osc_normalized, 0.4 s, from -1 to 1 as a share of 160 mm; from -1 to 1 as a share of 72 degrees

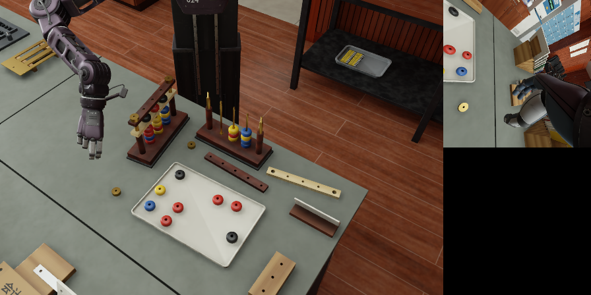R 524 -300 223, 3 -29 -96, 99 15 -2, 39, tips 13 14 105, 20 65 105, 5 65 105, -8 33 55, -18 33 50. Base. Camera 1270 36 1061, -66 1 -75, 2 100 -1

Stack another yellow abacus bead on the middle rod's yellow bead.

[-0.004, 0.248, -0.199, -0.089, -0.007, -0.152, 0.04, 0.000, 0.000, 0.000, 0.000, 0.000, 0.000, 0.000, 0.000, 0.000, 0.000, 0.000, 0.000, 0.000, 0.000, 0.000, 0.000, 0.000, 0.000]
